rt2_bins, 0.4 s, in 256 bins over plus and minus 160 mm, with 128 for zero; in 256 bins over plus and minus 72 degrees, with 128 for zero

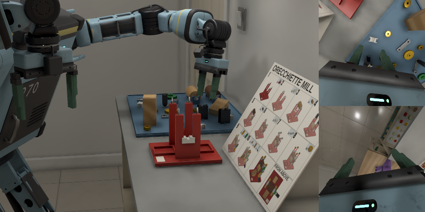R 383 -401 254, 0 0 -100, 48 88 0, 110. L 574 267 128, -11 -15 -98, -82 57 0, 50. Base. Camera 907 -1251 543, -30 91 -28, 95 31 -1

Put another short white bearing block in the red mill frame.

0 128 128 128 128 128 128 0 125 130 83 128 128 128 138 128 128 128
